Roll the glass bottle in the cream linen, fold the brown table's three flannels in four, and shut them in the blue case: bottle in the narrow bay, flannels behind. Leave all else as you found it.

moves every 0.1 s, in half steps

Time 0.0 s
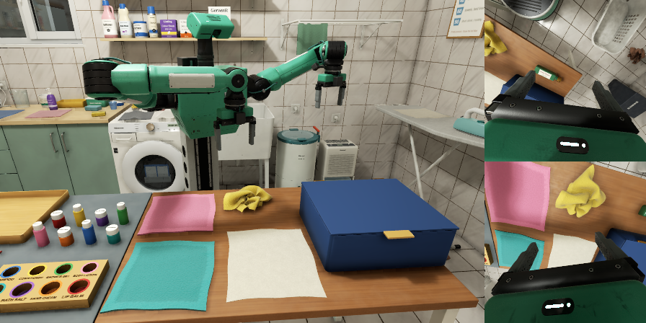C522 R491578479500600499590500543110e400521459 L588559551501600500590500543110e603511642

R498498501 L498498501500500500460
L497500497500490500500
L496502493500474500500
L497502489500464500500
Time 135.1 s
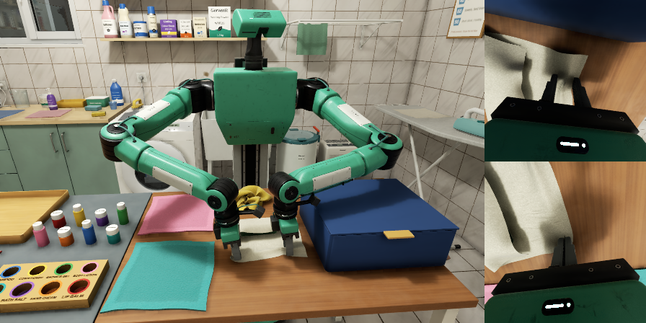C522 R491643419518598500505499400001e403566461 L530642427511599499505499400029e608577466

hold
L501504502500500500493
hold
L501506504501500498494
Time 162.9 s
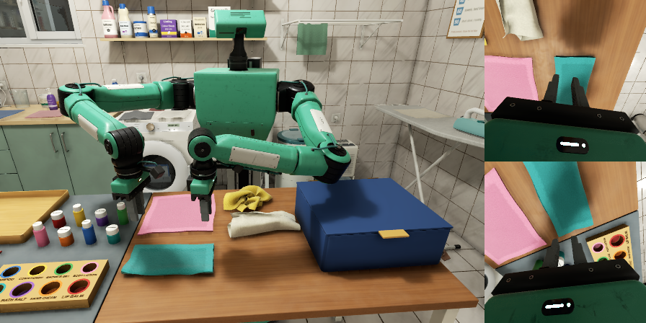C522 R422609423500600501478500402026e361541492 L470609425500600501487501401024e559577444

R502500499499516502500 L519486507500504500500
R501502498500524500500 L528480510499506502500e526482497
R501506498500528500500 L532478513499506502500e537466493
R501508498500530500500 L533478515500506500500e536468495
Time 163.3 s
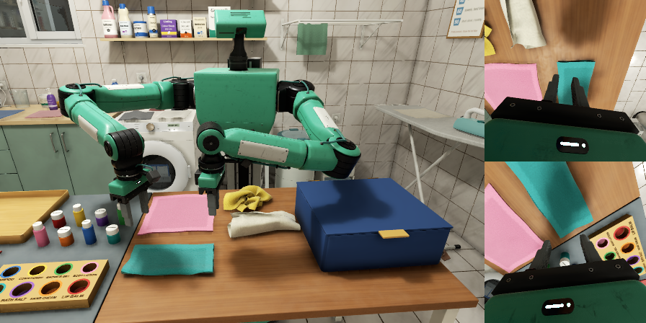C522 R422610422500600501460500408056e362541491 L476605427500600500483500402024e565573443

R501510496500532500500 L535476516500506500500e536470497
R501510496498530501500 L537478516500506500500e540464498
R502512499498530501500 L537478516500508500500
R502514499500530500500 L537478516500508500500
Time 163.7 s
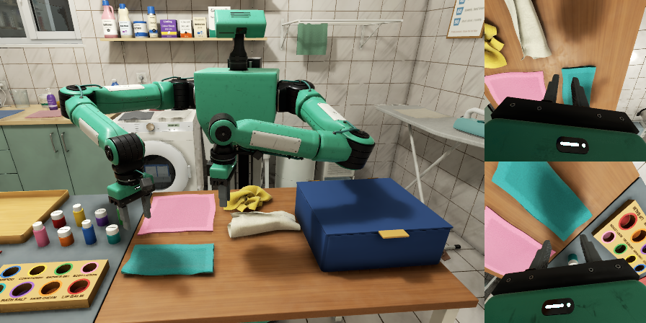C522 R422613421500600500439500421056e362542491 L484600430500600500477500403024e574566443

R501518498500530500500 L538480519500506500500e538476504
R501518498500530500500 L539480517500506500500e538466504
R501518498500530500500 L538478519500506500500e538474506
R501518498500530500500 L540480519500506500500e539484508
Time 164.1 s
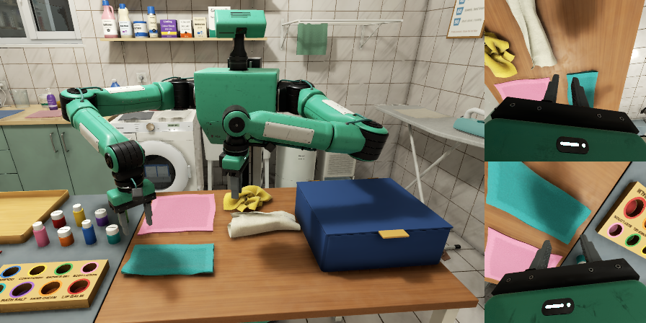C522 R422617420500600500422500437056e363544490 L493596434500600499473499404024e583561444

R501520498499530502500 L540482519502508501500e539488510
R501520498499530502500 L540480519502506501500e536478512
R502522499500530500500 L540480519500504500500e538470512
R502528499500530500500 L543482524500506500500e540474515
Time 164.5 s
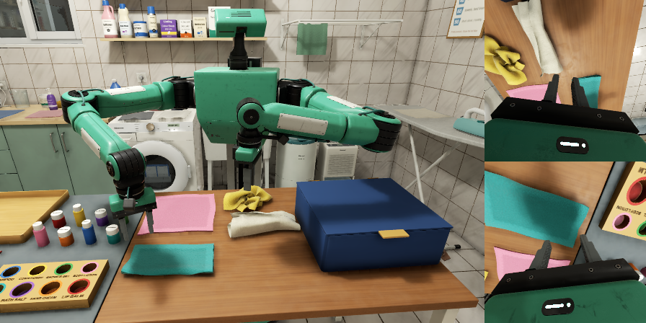C522 R422623419499600501410500457056e364546489 L502593438499600500468499405024e592555447

R500532500500530500500 L543484524500506500500
R501532498498530499500 L544482522500504500500
R501538498500530500500 L545484525500504500500
R501540498500530500500 L545484527500506500500
